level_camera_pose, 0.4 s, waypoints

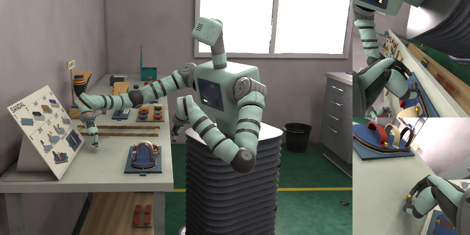R -339 528 1424, 10 99 3, 30 0 -95, 3, tips 14 27 90, 15 48 92, 5 37 58. L -8 480 1373, -34 94 -1, 1 0 -100, 11, tips 15 -23 90, 14 -56 92, 5 -37 62. Base. Camera 548, 0 27 96, 100 -1 0
R415632606510599503530500405003t500500500i500500500m500500500 L498620593466594499501500400011t500500500i500500500m500500500 B500500500

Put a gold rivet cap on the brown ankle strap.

R415625606510599503530500405000t500503499i500497499m500500501 Lt500501500i500500499
